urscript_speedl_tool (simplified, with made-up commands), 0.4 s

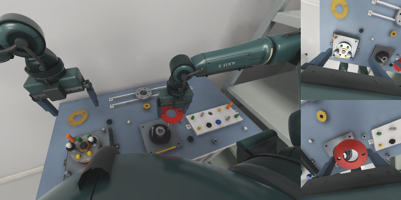R 88 397 291, 0 100 0, 99 0 17, 97. L -235 291 234, 0 100 0, 95 0 31, 110. Base. Camera 530, 0 74 67, 100 0 0

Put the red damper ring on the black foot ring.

right: speedl(in_tool([-0.068, -0.105, 0.018, 0.00, 0.01, -0.31]), a=5)
right: rq_move(54)
left: speedl(in_tool([0.000, 0.000, 0.000, 0.00, 0.00, 0.00]), a=5)
left: rq_move(0)
set_base([0.000, 0.000, 0.000])
